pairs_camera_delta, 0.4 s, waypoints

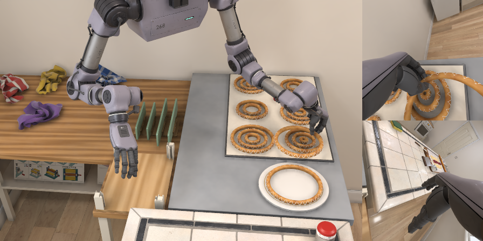R -187 142 1515, -22 87 44, 53 49 -70, 96, tips 15 -12 123, 26 105 124, 5 106 125, -16 106 122, -40 102 103. L 549 46 1909, -11 85 52, -85 19 -49, 8, tips 15 -36 124, 21 -59 124, 5 -59 124, -12 -43 56, -28 -40 51. Base. Camera 1253, -3 -81 -59

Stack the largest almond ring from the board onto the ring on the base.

R: position x=+0 y=+0 z=+0 rotation rx=+0.1 ry=+0.0 rz=-0.1 thumb thumb_x=+0 thumb_y=+0 thumb_z=+0 index index_x=+0 index_y=+0 index_z=+0 middle middle_x=+0 middle_y=+0 middle_z=+0 ring ring_x=+0 ring_y=+0 ring_z=+0 | L: position x=-5 y=+16 z=-22 rotation rx=-0.2 ry=-0.1 rz=+0.0 grip=-8 thumb thumb_x=+1 thumb_y=-16 thumb_z=-6 index index_x=+0 index_y=+6 index_z=-2 middle middle_x=+0 middle_y=+5 middle_z=-2 ring ring_x=+0 ring_y=+0 ring_z=+0 little little_x=+0 little_y=+1 little_z=+1 | base forward=+0 left=+0 turn_left=+0.0
